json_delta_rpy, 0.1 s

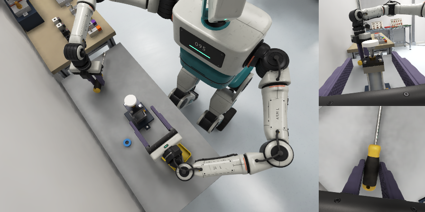R 465 -358 43, -3 -1 -100, -58 81 0, 33. L 475 -17 171, -20 -98 0, -98 20 1, 90. Base. Camera 592 265 961, -23 -31 -92, -66 75 -9

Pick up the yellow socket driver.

{"right": {"position": {"x": -1.7, "y": 4.7, "z": -7.2}, "rotation": {"roll": 0.8, "pitch": -0.6, "yaw": 4.3}, "grip": 0.00}}
